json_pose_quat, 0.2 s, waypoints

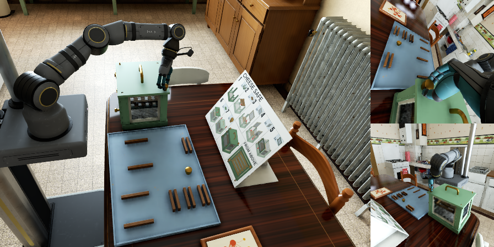R 502 135 225, 0 0 -100, -62 -79 0, 21, tips 13 22 104, 18 56 105, 3 55 105. Base. Camera 311 -773 889, 23 69 -69, 97 -24 8
{"arm": {"position": [0.502, 0.135, 0.225], "rotation": [0.001, -0.946, 0.325, 0.001], "gripper": 0.021, "thumb": [0.013, 0.022, 0.104], "index": [0.018, 0.056, 0.105], "middle": [0.003, 0.055, 0.105]}, "base": [0.000, 0.000, 0.000]}

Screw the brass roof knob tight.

{"arm": {"rotation": [0.000, -0.987, 0.161, 0.001], "thumb": [0.013, 0.021, 0.104], "index": [0.018, 0.057, 0.105], "middle": [0.003, 0.056, 0.105]}}
